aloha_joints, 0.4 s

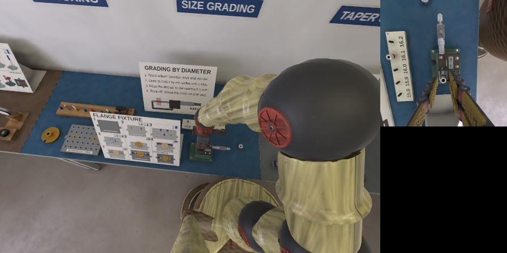R joints -39 -2 40 119 0 23 -60, 315 229 135, 0 -1 -100, -99 -16 0, 26. Torso joints 272. Camera 32 212 941, 40 11 -91, 27 -96 0
[-0.676, -0.038, 0.699, 2.078, -0.007, 0.402, -1.048, 0.20, 0.272]

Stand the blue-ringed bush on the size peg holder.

[-0.680, -0.033, 0.700, 2.070, 0.024, 0.401, -1.073, 0.20, 0.272]
